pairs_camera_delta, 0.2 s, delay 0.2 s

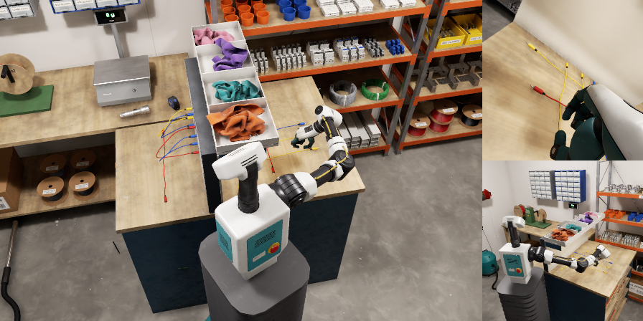R 284 -58 2196, -10 65 76, -99 -7 -8, 8, tips 18 31 106, 18 63 107, 7 43 74, -10 40 66, -21 39 59. Base. Camera 1691, -3 -68 -73

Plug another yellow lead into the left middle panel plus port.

position x=-78 y=+38 z=+6 rotation rx=-3.8 ry=+0.4 rz=-3.9 grip=-1 thumb thumb_x=+0 thumb_y=+0 thumb_z=+0 index index_x=+0 index_y=+0 index_z=+0 middle middle_x=+0 middle_y=+0 middle_z=+0 ring ring_x=+0 ring_y=+0 ring_z=+0 little little_x=+0 little_y=+0 little_z=+0 | base forward=+0 left=+0 turn_left=+0.0
